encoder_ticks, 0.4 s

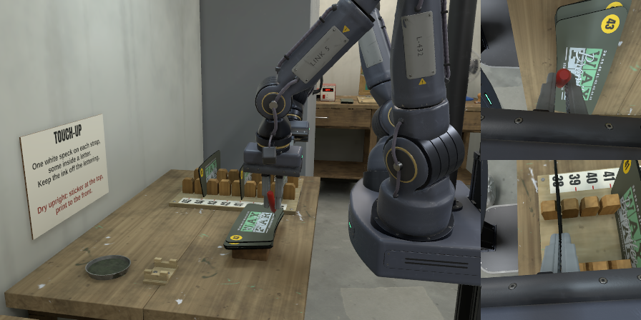R joints -6 19 -29 121 33 54 46, 353 -184 101, 1 63 -78, 100 -1 1, 2. L joints -46 15 -51 126 3 42 82, 342 191 106, 3 -19 -98, 100 -4 3, 12. Torso joints 471. Base. Camera 227 1068 415, 20 -95 -24, -98 -20 -1
1975,2259,1721,3430,2428,2663,2570,2,1519,2216,1470,3483,2087,2529,2978,12,471,0,0,2048

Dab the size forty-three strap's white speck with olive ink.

1977,2261,1721,3431,2429,2661,2567,16,1524,2228,1478,3484,2099,2520,2975,0,471,0,0,2048
